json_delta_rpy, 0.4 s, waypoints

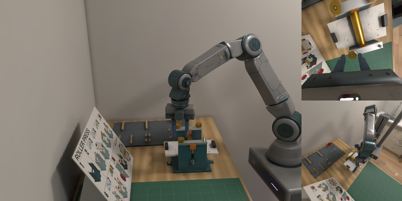R 540 29 180, 0 0 -100, -94 34 0, 37. Base. Camera 790 1139 753, -11 -93 -35, -99 14 -4

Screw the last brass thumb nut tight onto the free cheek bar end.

{"arm": {"position": {"x": 68.1, "y": -96.9, "z": 5.4}, "rotation": {"roll": -7.9, "pitch": 2.7, "yaw": 22.5}, "grip": 0.42}}
